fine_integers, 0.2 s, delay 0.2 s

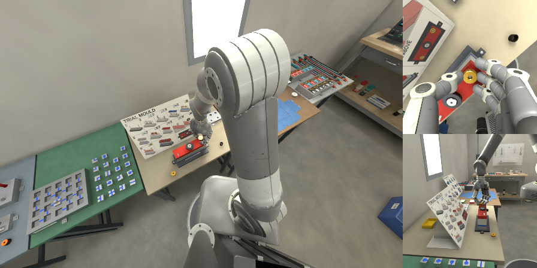R 417 245 138, 0 0 -100, -22 -97 0, 24, tips 0 -24 176, 30 17 177, 0 23 179, -30 18 177. Base. Camera 7 169 860, 51 9 -85, 17 -99 0
41682,24475,13791,-31198,3543,22,2384,0,-2427,17588,3034,1745,17729,0,2287,17885,-3034,1761,17728,0,0,0

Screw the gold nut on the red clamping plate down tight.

41653,24419,14046,-31274,-2896,30,2733,0,-2648,17601,3034,1944,17730,0,2538,17920,-3034,1960,17729,-8,1,-3
